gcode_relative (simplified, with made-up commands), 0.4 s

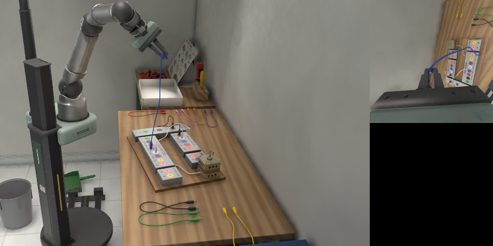R 65 -593 1416, 57 -40 -72, -67 27 -69, 11. Base. Camera -996 -1538 1805, 71 55 -43, 63 -78 5

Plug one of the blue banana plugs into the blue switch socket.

G91 G1 X0.0 Y0.0 Z0.0 A0.0 B0.0 C0.0 S0.0
M100 (base) -0.9 -1.3 0.0
